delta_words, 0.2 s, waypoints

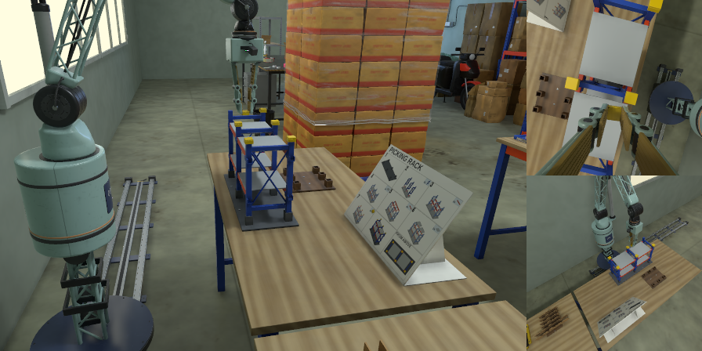R -64 297 1448, 1 100 -2, -95 0 -31, 26. Base. Camera 658, 0 37 93, 100 -1 0

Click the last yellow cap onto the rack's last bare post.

R left 38 down 7 away 96 tipaway 1 tipleft 1 close 11 B500500500
